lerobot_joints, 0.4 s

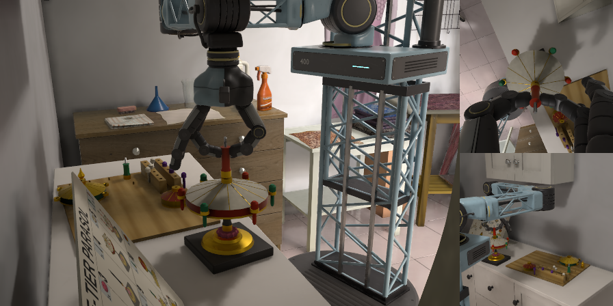R joints 29 90 91 102 -90 91 112, 695 220 1012, 0 0 -100, 77 -63 0, 11, tips 0 -20 157, 30 95 176, 0 14 159, -30 95 176. Torso joints 640. Base. Camera 1205 898 1283, -58 -76 -30, -79 61 -2
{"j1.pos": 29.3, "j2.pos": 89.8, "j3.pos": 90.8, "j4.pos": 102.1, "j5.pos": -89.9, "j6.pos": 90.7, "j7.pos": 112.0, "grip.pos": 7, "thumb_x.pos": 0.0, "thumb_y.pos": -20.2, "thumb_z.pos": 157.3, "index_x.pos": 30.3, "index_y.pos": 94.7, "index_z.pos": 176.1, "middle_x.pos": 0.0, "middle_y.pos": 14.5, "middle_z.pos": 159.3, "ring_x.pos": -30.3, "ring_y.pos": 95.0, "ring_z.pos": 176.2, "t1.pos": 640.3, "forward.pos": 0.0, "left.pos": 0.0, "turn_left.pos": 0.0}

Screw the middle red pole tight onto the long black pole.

{"j1.pos": 29.6, "j2.pos": 88.6, "j3.pos": 90.6, "j4.pos": 102.1, "j5.pos": -88.4, "j6.pos": 90.3, "j7.pos": 149.2, "grip.pos": 0, "thumb_x.pos": 0.0, "thumb_y.pos": -15.9, "thumb_z.pos": 155.3, "index_x.pos": 30.3, "index_y.pos": 94.6, "index_z.pos": 176.2, "middle_x.pos": 0.0, "middle_y.pos": 6.3, "middle_z.pos": 155.3, "ring_x.pos": -30.3, "ring_y.pos": 94.9, "ring_z.pos": 176.3, "t1.pos": 632.4, "forward.pos": 0.0, "left.pos": 0.0, "turn_left.pos": 0.0}
